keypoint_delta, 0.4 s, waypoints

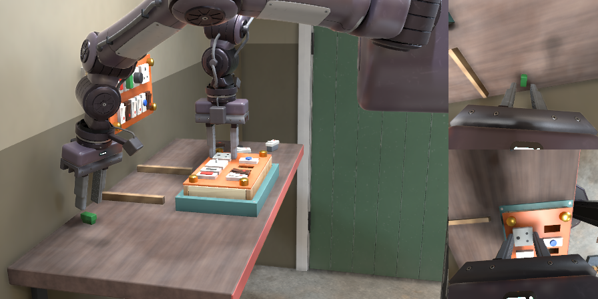R -12 362 1221, 0 100 1, 97 0 -25, 39. L -267 382 1001, -20 97 13, -56 0 -83, 29. Base. Camera 432, -1 28 96, 100 3 0

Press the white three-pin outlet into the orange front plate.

R499501500487500505516500497 L498500500500501500500501500 B500500500
